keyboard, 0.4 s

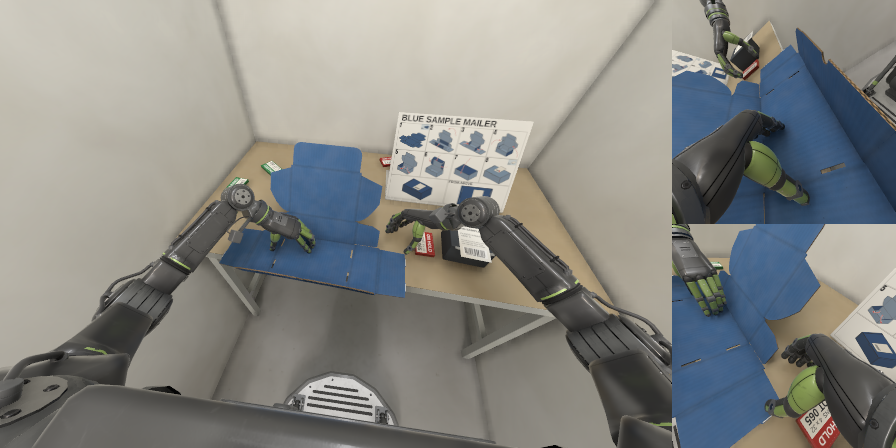R 183 524 400, -36 92 -17, -43 0 90, 69, tips 15 5 125, 21 89 125, 4 89 125, -13 90 122, -28 92 108. L -137 571 402, 3 100 2, -100 3 5, 96, tips 17 14 123, 21 -101 126, 3 -107 124, -13 -105 122, -28 -103 103. Base. Head 7 49. Camera 585, 0 75 66, 100 0 0

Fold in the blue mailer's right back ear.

R> a44 f22 s9 i2 e1 x1 L> x9 thumb 0 -2 0 index -1 1 0
